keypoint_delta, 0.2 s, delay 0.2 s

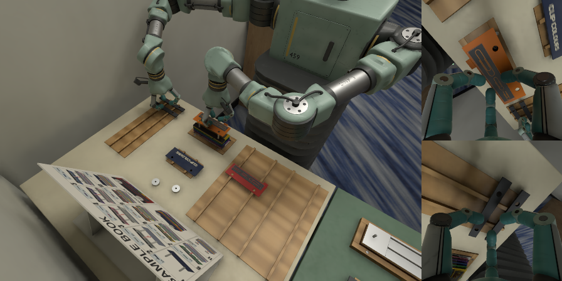R -183 678 756, 7 99 9, 61 -11 78, 30, tips 0 -23 133, 20 12 132, -20 11 132. L 19 632 615, -4 100 -5, -61 -7 -79, 26, tips 0 25 133, 15 -11 132, -15 -11 132. Base. Camera 708, 1 77 64, 100 -1 0

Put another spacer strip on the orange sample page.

R499529498506500508494502493t500508500i494496500m507496500 L500506500508500511489499488t500495498i498503498m501503498 B500500500
